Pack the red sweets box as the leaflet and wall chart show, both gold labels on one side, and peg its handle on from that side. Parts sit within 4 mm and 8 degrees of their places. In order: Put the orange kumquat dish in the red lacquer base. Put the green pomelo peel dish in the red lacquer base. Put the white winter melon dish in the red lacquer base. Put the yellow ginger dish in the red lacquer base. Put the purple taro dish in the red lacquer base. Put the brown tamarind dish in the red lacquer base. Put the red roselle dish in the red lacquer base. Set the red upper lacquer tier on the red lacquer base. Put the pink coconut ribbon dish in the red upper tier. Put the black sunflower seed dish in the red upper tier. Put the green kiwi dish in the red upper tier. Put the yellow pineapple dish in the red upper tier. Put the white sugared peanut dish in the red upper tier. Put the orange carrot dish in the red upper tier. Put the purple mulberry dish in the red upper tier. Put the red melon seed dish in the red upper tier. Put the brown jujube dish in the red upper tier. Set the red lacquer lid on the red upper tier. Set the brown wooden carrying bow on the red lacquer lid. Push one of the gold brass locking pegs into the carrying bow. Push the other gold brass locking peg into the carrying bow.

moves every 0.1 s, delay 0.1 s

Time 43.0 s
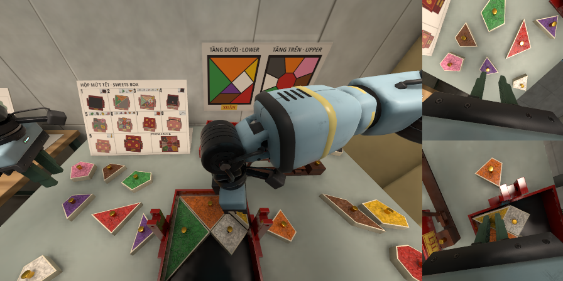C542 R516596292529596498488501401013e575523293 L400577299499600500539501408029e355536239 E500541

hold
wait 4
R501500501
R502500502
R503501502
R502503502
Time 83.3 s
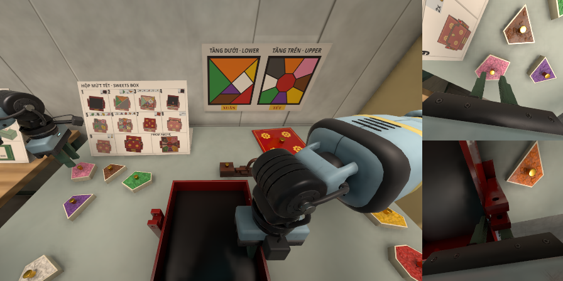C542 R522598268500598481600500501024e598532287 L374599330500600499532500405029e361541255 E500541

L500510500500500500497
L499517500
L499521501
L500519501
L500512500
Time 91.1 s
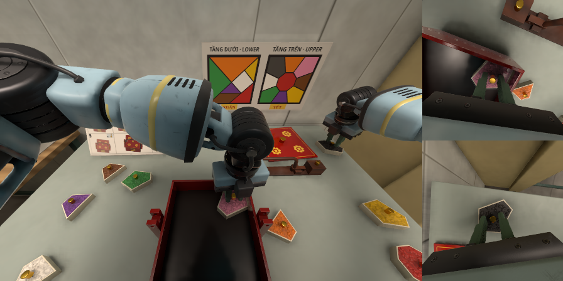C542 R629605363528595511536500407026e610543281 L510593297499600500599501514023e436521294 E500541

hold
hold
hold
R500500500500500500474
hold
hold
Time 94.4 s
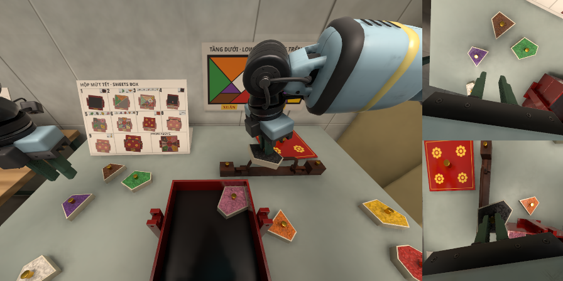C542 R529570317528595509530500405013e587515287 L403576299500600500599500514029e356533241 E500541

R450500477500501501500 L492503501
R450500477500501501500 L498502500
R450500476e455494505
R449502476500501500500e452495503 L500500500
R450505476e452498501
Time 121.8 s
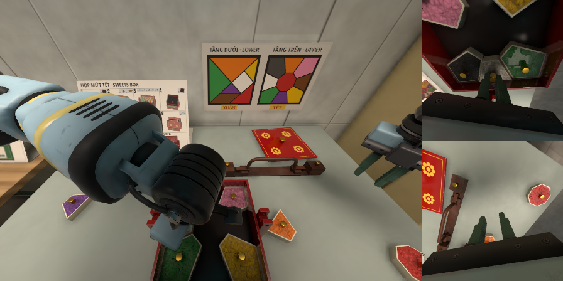C542 R593576300500600501563501422029e639537240 L476592281473596512462501407013e418523293 E500541

hold
hold
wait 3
L500500500500500500510
hold
hold
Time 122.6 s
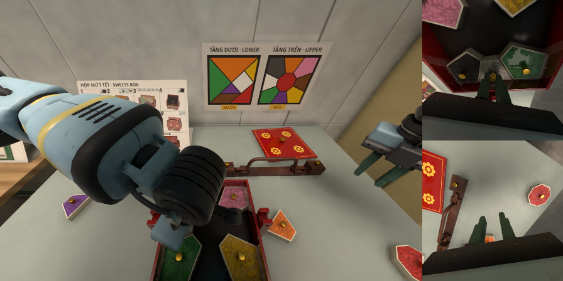C542 R593576300500600501563501422029e639537240 L476592281473596512462501407023e418523293 E500541

hold
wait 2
R495501498500503500500 L500493500
R488504496500508500500 L500485500
R477507492500515500500 L497472501499499498500e488483492
R468510489500521500500e495494511 L491462502498497496500e477479487
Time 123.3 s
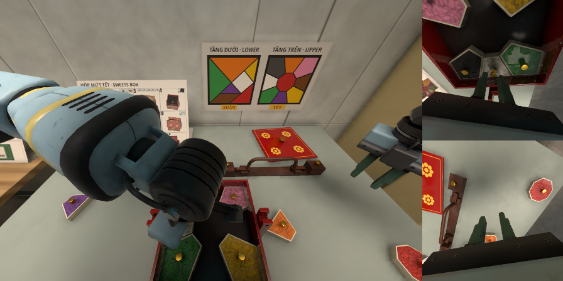C542 R587578298500600501553501415029e638537242 L475586281474596512463501407023e416519291 E500541

R460513487500526500500 L476464505497495494500
R456514486500530500500 L461473508497494493503
R454515485500531500500 L451485511497494493500
R454515484500531500500 L448494512498495493500
R455516484500531501500e481491531 L448499511498496494500e440518462
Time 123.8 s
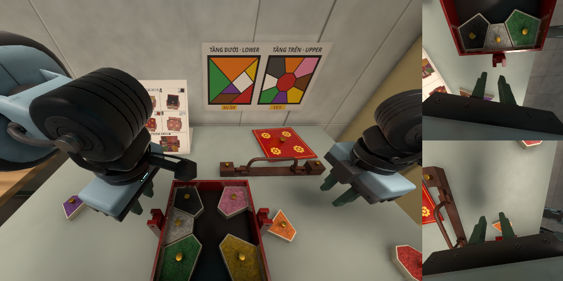C542 R565585291501600501503501400029e632534254 L455574285486599505472501404026e387520278 E500541

R456517484500531501500 L447500511498496495500e446518458
R461518486500527501500 L448500512498495495500e453520457
R467520489500522501500 L448500513499495494503e459521455
R480517493500514500500 L449503512499495494500e465521455
R490513497500507500500 L448506512499495494500e473519457
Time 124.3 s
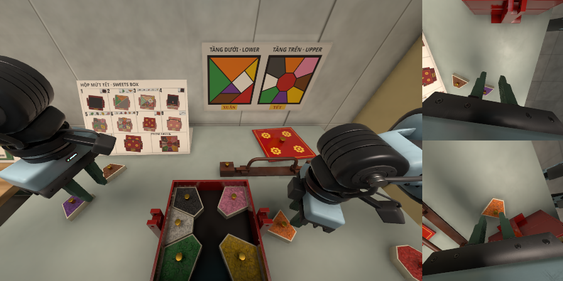C542 R546595284500600501460501408029e621531269 L427574291497600501480500402029e362531254 E500541

R497507499 L449512512499495494500
L452518511499495494500
L455526511499495494500
L459531510499495494500
L464535509499495494500
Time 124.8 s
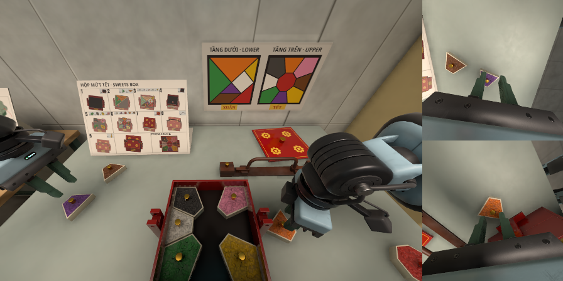C542 R545597284500600501458501409029e620532270 L401585296509600498489499401029e353541235 E500541

L471534507500496495500
L480526505500497497500
L488516503500498498500
L494508501
hold
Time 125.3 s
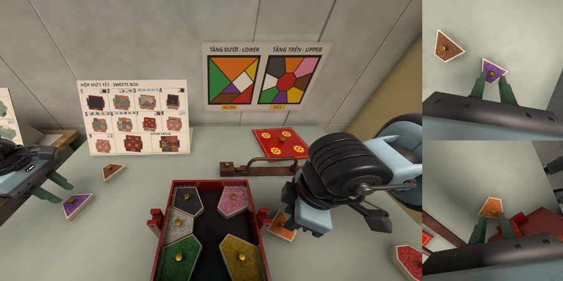C542 R545597284500600501458501409029e620532270 L391597298515599498494499400029e352544230 E500541

hold
hold
hold
R500505500
R500510500500501500497
R499517500
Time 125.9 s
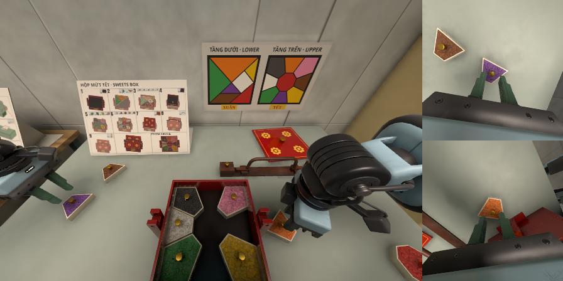C542 R545599284500600501458501409026e620533271 L391597298515599498494499400029e352545230 E500541

R499521500
R500519500
R500513500
R500506500
hold
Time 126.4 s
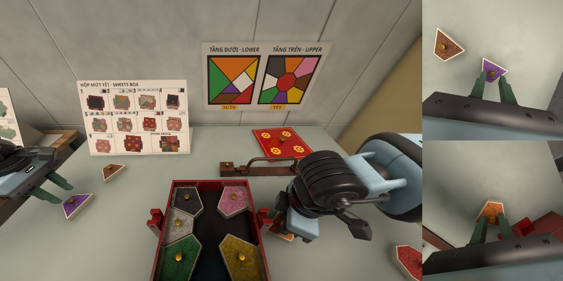C542 R545607284500600501457501409026e619538272 L391597298515599498494499400029e352544230 E500541

R500500500
R500500500500500500474
hold
hold
hold
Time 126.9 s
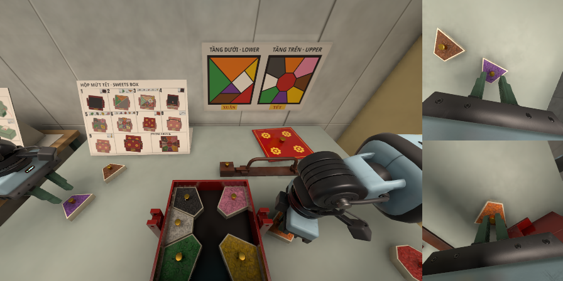C542 R545607284500600501457501409013e620538272 L391597298515599498494499400029e352544230 E500541

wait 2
R500494500
R500485500
R500471500
R500459500e503477493
R500451500e501472492
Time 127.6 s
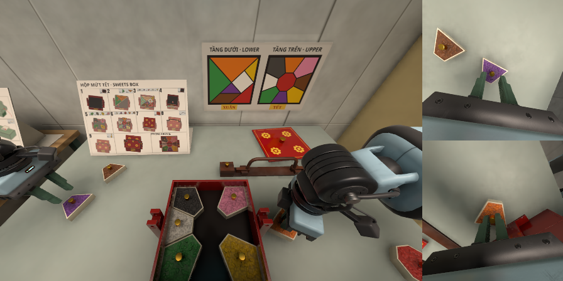C542 R545598284500600501458501409013e620532270 L391597298515599498494499400029e352545230 E500541

R499448500
R495446502499501500500
R489450503499504500500
R475460508500510500500e476472512 L500500501
R461473512500515500500e463472521
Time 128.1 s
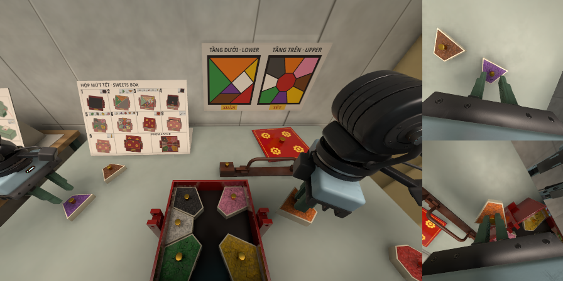C542 R541571285500600501454500411013e615518270 L391598298515599498494499400029e352545230 E500541

R452486514500518500500e455477526
R449497515500520500500e451483526
R449505515500521500500
R450511515501522500500
R451518514501522500500
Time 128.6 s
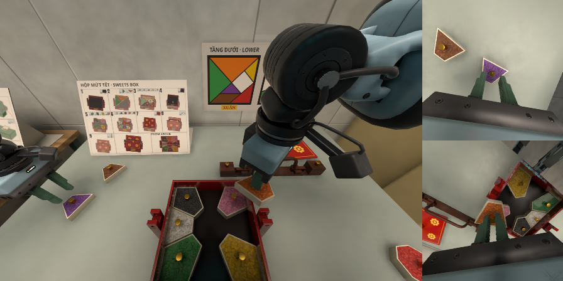C542 R515567292500600500426500433013e589509284 L391597299515599498494499400029e352544230 E500541

R455525513500522501500
R464531511500519501500
R475534508501514500500e473509510
R488528504501508500500
R497519501
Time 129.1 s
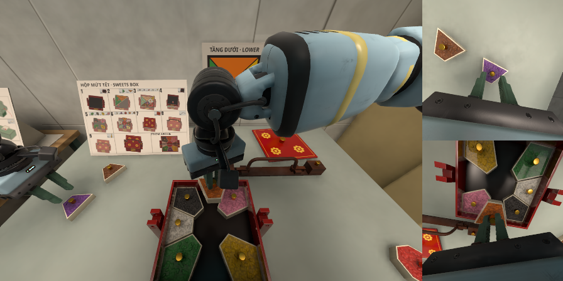C542 R496581298501600500408501461013e571513290 L391597299515599498494499400029e352544230 E500541

R500510500500500501500
hold
hold
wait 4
R500500501
R500500503
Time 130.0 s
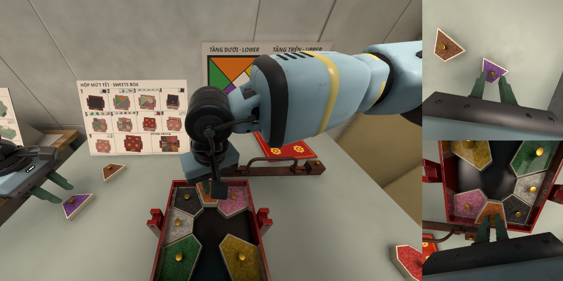C542 R496585298500600500408500462013e571515291 L391597299515599498494499400029e352544230 E500541

R500502504
R500504502
R500505501500499500500
R500505500
R500505500
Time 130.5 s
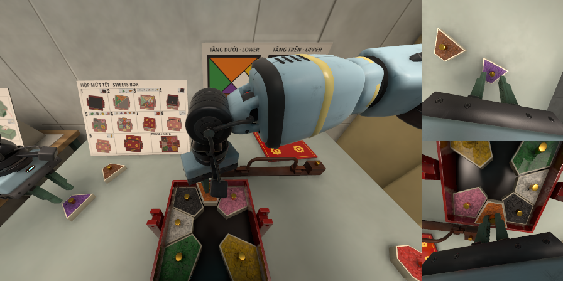C542 R496587299500600500408500461013e571516291 L391597299515599498494499400029e352544230 E500541

R500505500
R500504500
R500504500
R500505500
R500505500
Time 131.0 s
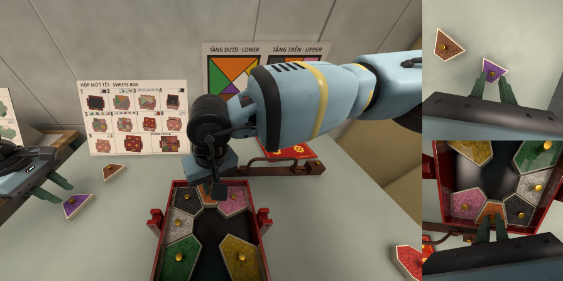C542 R496589299500600500408500461013e571517292 L391597299515599498494499400029e352544230 E500541

R500505500
R500505500
R500505500
R500504500
R500503500
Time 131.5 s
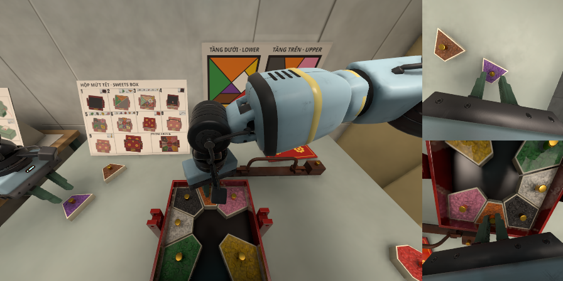C542 R496592299500600500408500461013e571519292 L391597299515599498494499400029e352544230 E500541

hold
hold
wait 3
R500500500500500500510
hold
hold
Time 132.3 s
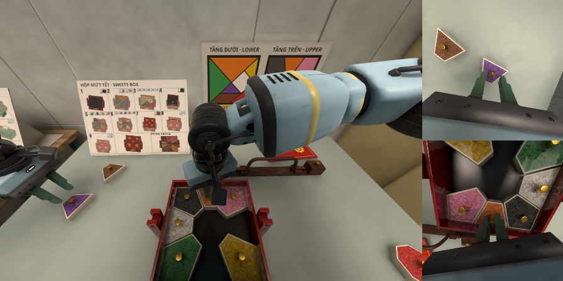C542 R496593299500600500408500461023e571519293 L391597299515599498494499400029e352544230 E500541

hold
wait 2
L500504500
L500510499500500500497
L500517499
L500521500
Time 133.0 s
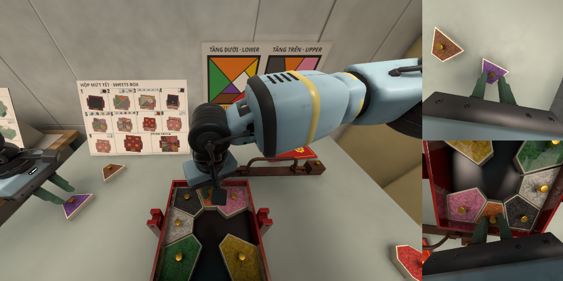C542 R496593299500600500408500461023e570519293 L391601298515599498494499400026e352545230 E500541

L500518500
L500513500501500500500
hold
L500502500
hold
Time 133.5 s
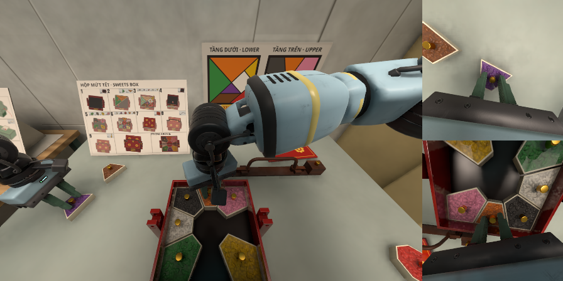C542 R496593299500600500408500461023e571519293 L391607298515599499494500400026e352546230 E500541

L500500500500500500474
hold
hold
hold
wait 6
R500494500 L500494500
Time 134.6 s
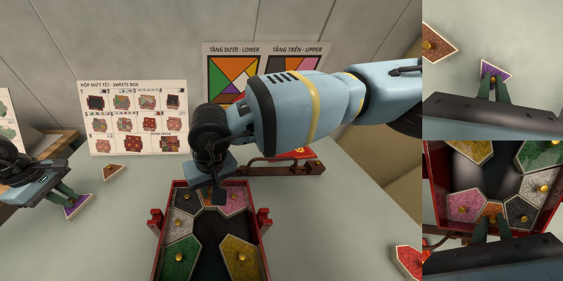C542 R496593299500600500408500461023e571519293 L391607298515599499494500400013e352546230 E500541

R502486499 L501486500500501500500
R510475497 L507474497500504500500
R521468494500501500500 L516465494500507500500
R533468490e534481484 L525459491500510500500
R543473487e542484480 L530458489499513500500
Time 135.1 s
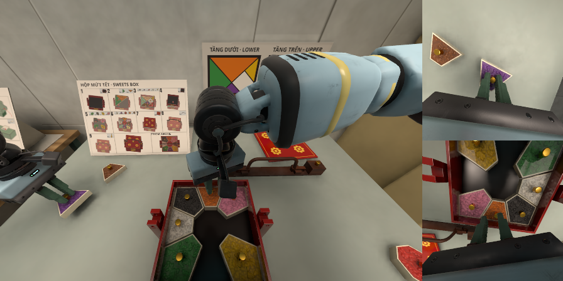C542 R502581297500600501408500462023e580512288 L396595297515599498487500401013e352544231 E500541

R548480486 L532458489499515500500
R550487485500501500500 L534460488499515500500
R552494485 L537463487500515500500e508481520
R553498484499501499503 L540467486500515500500
R553500484e550520471 L543473484500515500500
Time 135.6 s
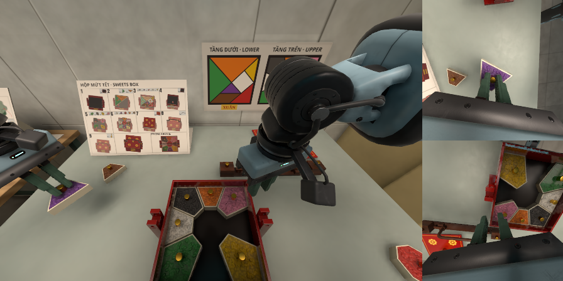C542 R525573290499600501407500463023e602511277 L412576291514599495464500407013e354538239 E500541

R552500485500501499503e549523467 L546481484499515499500
R553501485 L549487484499516499500
R553500485 L550493482499515500500
R552500485499501500500 L550497481500514500500
R552500485 L550499482500514499500e529483535
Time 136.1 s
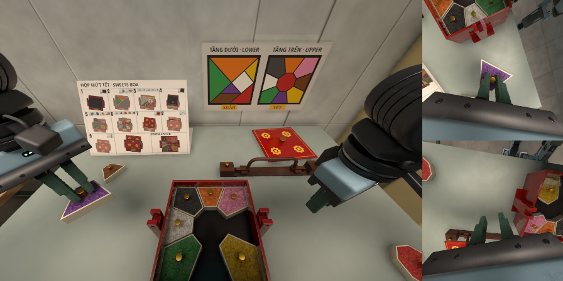C542 R557573281500600501407500464026e631525252 L439566282511599490437499423013e366527260 E500541

R552500484500501500503 L550500482500514499500e535481535
R552501484 L550500483500514499500e540482535
R552503485 L551500483500515499500e545484535
R552507485 L550502484499514500500
R550513486500501499500 L549506486499514500500
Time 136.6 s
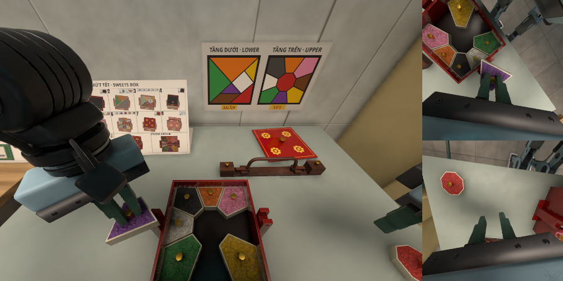C542 R584574273499600501406499465029e643542222 L467566273509599488418500442013e389518279 E500541

R548519486e501526449 L549511488500515499500
R546526487e497520449 L547518492500516499500
R542531488500501499500e493517455 L542524495500515499500
R536534490 L533530488500512499500
R529533492 L523532482500509499500
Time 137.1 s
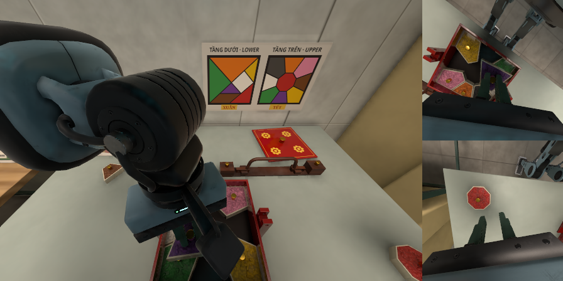C542 R609588266500600501406500467029e641554197 L491575268505599485406500467013e416521292 E500541

R520525493 L511527486500505500500e520508506
R512515497 L503517494e506505503
R505507499500501500500 L499509499e501504501
R501502500
hold
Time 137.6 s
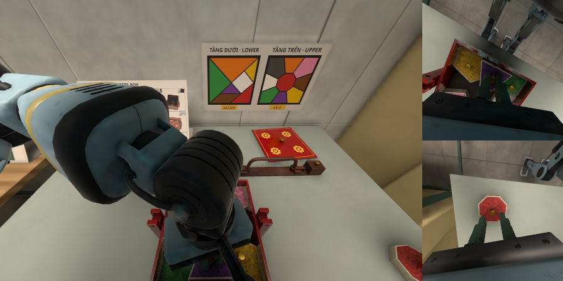C542 R617597263500600500405500468029e639555190 L496586263504599485404500473013e421524294 E500541

hold
hold
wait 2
L500500499
L500500497501500499500
L500501496
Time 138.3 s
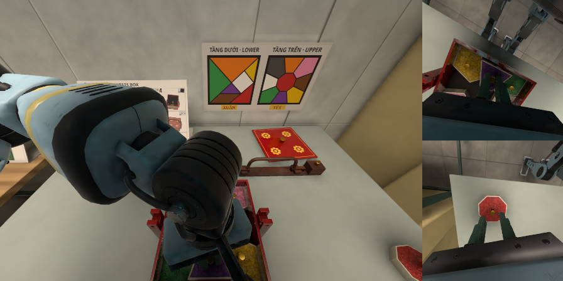C542 R617597263500600501405500468029e639555190 L496585263505599486404500473013e421524294 E500541

L500503497
L500505499
L500505500
L500505500
L500505500
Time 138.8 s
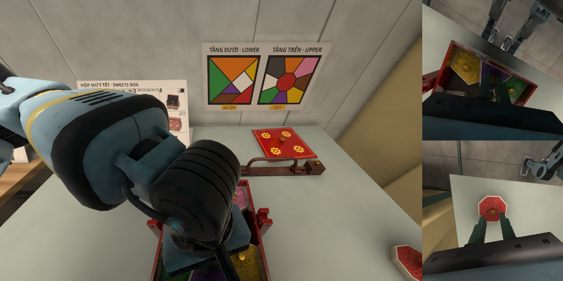C542 R617597263500600501405500468029e639555190 L496588262505599486404501473013e421525294 E500541

L500505500
L500505500
L500505500
L500505500
L500505500
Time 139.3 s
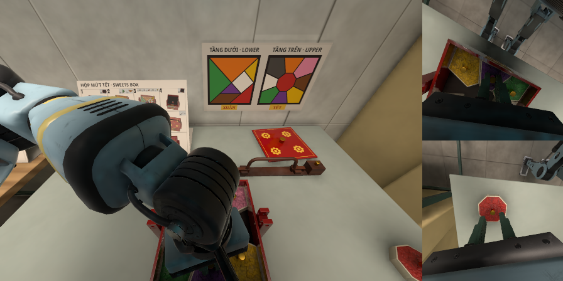C542 R617597263500600501405500468029e639555190 L496591262505599486404501473013e422527295 E500541

L500505500
L500505500
L500504500
L500503500
hold
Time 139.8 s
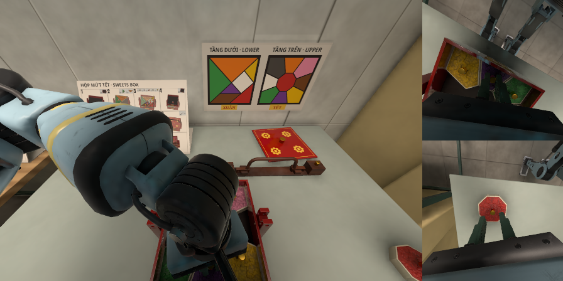C542 R617597263500600501405500468029e639555190 L496593262505599486404501473013e422528295 E500541

hold
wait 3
L500500500500501500510
hold
L500500500500500500500
hold
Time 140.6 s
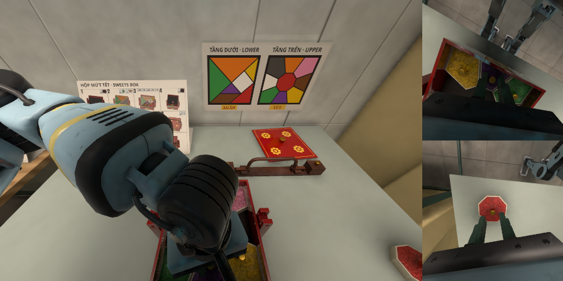C542 R617597263500600501405500468029e639555190 L496593262505599486404501473023e422528295 E500541

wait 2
R500505500
R500510500500500500497
R500517500
R500521500
R501518500500500499500
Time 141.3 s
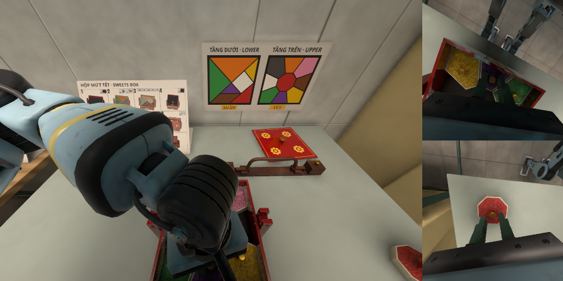C542 R617603263500600500405500468026e639555189 L496593262505599486404501473023e422528295 E500541

R500512500
R500506500e500503498
R500502500
hold
hold
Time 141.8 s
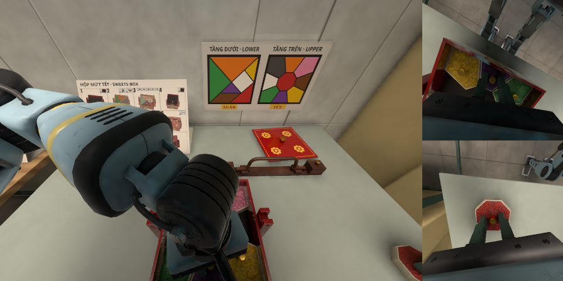C542 R617606263501600500405501468026e639554189 L496592262505599486404501473023e422528295 E500542

R500500500500500500474
hold
hold
hold
hold
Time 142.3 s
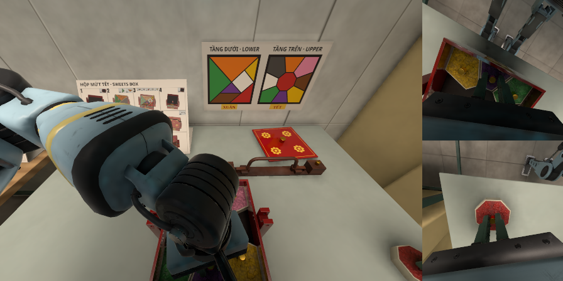C542 R617606263501600501405501468013e639554189 L496592262505599486404501473023e422528295 E500541

hold
R500494500 L500494500
R499486500 L499486501500499500500e497489497
R492475501 L492475507500496500500e487482493
R483465503e505499513 L483468513501492500500
R475460504e507497522 L472468521502489501500
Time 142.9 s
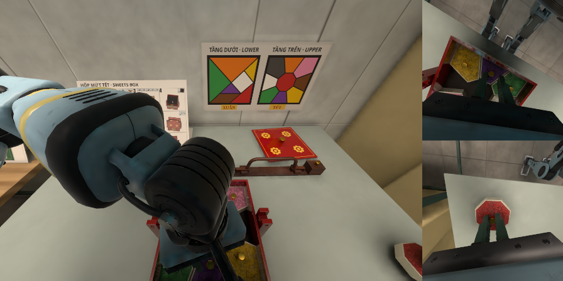C542 R613597264501600501405501468013e640554192 L492583265506599487405501468023e416522292 E500541

R470459505e508491530 L464473527502486501500
R468459507499501500500e509487536 L460481531501485501500
R466460508e508483542 L457488532501486501503
R463463508 L456494533502486502500
R460468509500501501500 L457497533502486502500
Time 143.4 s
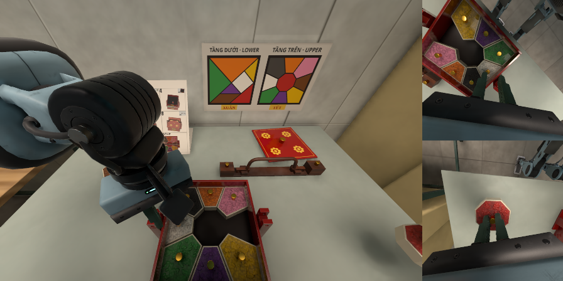C542 R596576267501600501405501469013e643547212 L471574280507599491417501444026e391521281 E500541

R455473509 L456499534502487502500
R451479509 L455501533501487502500
R448486509499501500500e486468556 L456501533502487502500e472508478
R446492508e480467556 L456500534502486501503e476506478
R446496507e474469554 L456500533502486502500e480506481
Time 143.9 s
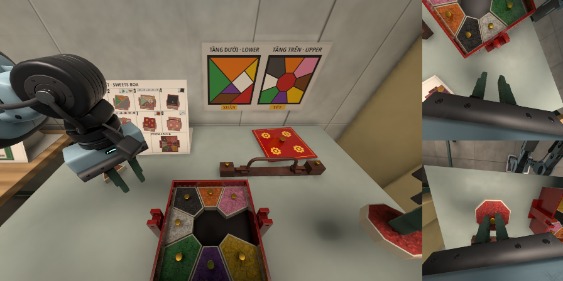C542 R570566272501600500405501470013e637531241 L447574298506600495434500425026e374526269 E500541

R445499506500501501500e469472553 L456501533501487502500e484507484
R445501506e463474551 L456503533501487502500e487507487
R445501506e459475548 L456506534502486502500e491507488
R446500505e455478543 L457513532501485502500
R447500505500501501500e453480538 L460519530501485502500
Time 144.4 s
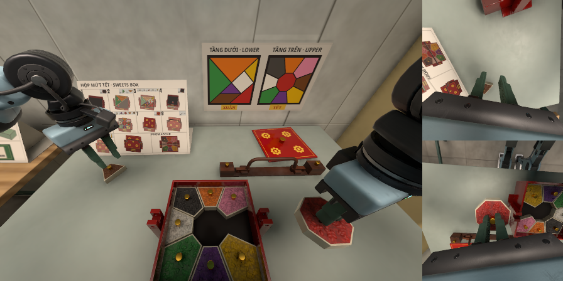C542 R541565274501600500404501471013e617516268 L423577315504600498455500411029e367530262 E500541

R447501506 L463526528502486503500
R447502507 L465532526502486503500
R448506508501501501500 L470535523501487502500
R449512508 L475534519501489502500
R451519508500501500500e450498520 L484526514501492502500
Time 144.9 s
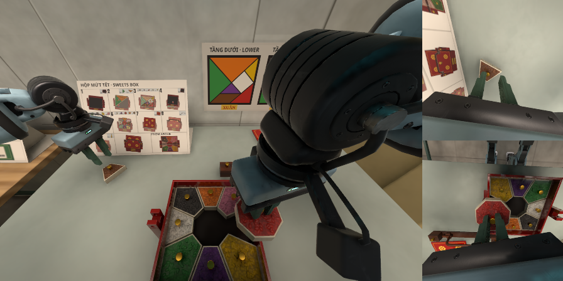C542 R513568278500600501404501472013e589511284 L405593328500600499479499402029e366537262 E500541

R455525507e453505518 L491516508501495501500
R465530506e463511515 L496507504
R476532505 L499502501500499500500
R487527504 L501500500
R496519502
